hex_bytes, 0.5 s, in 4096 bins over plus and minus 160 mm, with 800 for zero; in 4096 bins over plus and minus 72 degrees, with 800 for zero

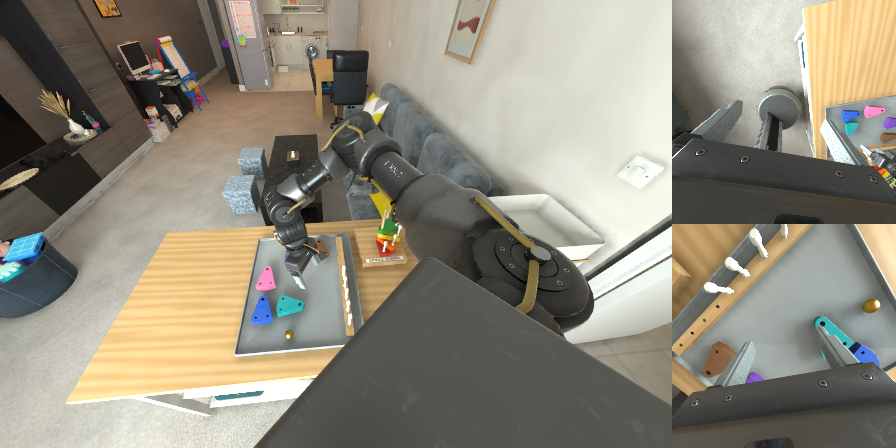R -88 638 408, 16 98 -6, -38 0 -93, 84. L -495 325 -10, 0 100 0, 32 0 95, 110. Base. Head -45 45. Camera 754, 0 71 71, 100 0 0

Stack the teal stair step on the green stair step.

4CABAC9B38957F84873C18027FD801800800800000800800800800800
